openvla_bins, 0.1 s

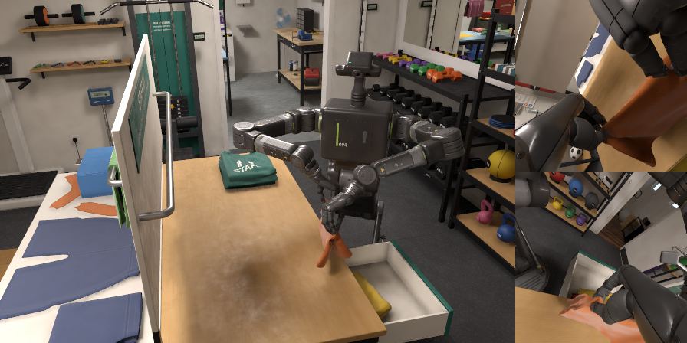R 275 123 1622, 2 93 36, 99 2 -12, 4, tips 18 31 125, 21 50 126, 8 50 125, -12 48 122, -28 49 109. L 263 204 1457, 1 99 11, 100 -1 2, 1, tips 11 -35 125, 20 -51 125, 2 -51 126, -12 -47 122, -28 -49 109. Base. Camera 1837, -3 -90 -44

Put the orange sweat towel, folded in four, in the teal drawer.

128 128 128 128 128 128 0 128 128 128 128 128 128 128 128 128 128 128 128 128 128 128 128 128 128 128 128 128 0 128 128 128 128 128 128 128 128 128 128 128 128 128 128 128 130 132 138
